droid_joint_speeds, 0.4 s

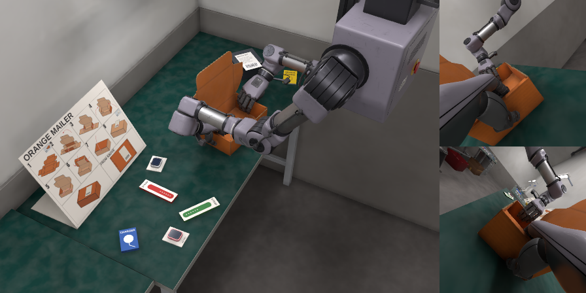R joints 15 6 74 58 -81 -100, 485 -164 799, 21 23 -95, -2 97 24, 4, tips 14 40 122, 22 59 125, 5 59 124, -12 60 121, -31 61 110. L joints 26 -6 60 43 -94 -99, 480 73 815, -4 -20 -98, 21 96 -21, 3, tips 16 -40 123, 22 -59 125, 5 -57 124, -12 -56 121, -30 -55 109. Torso joints 551. Base. Camera -282 1145 2112, 40 -58 -71, -82 -57 0

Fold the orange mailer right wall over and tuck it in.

[-0.26, -0.02, 0.37, -0.08, 0.29, -0.20, 1.00, -0.001, -0.028, 0.015, 0.002, 0.016, 0.006, 0.000, 0.005, 0.003, 0.000, 0.000, 0.000, 0.000, 0.000, 0.000, 0.00, 0.00, 0.00, 0.00, 0.00, 0.00, 1.00, 0.000, 0.000, 0.000, 0.000, 0.000, 0.000, 0.000, 0.000, 0.000, 0.000, 0.000, 0.000, 0.000, 0.000, 0.000, 0.000, 0.000, 0.000, 0.000]
